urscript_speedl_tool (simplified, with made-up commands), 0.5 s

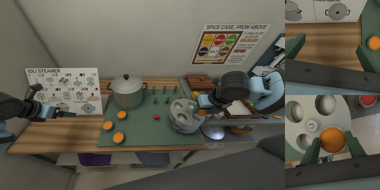R 285 407 296, -1 97 24, 100 0 1, 55. L -391 411 292, 12 86 49, 97 0 -23, 110. Base. Head -12 45. Camera 574, 0 71 71, 100 0 0

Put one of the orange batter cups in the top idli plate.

right: speedl(in_tool([-0.015, -0.002, 0.042, 0.00, 0.00, 0.00]), a=5)
right: rq_move(152)
left: speedl(in_tool([0.000, 0.000, 0.000, 0.00, 0.00, 0.00]), a=5)
left: rq_move(0)
set_base([0.000, 0.000, 0.000])
set_head([0.00, 0.00])
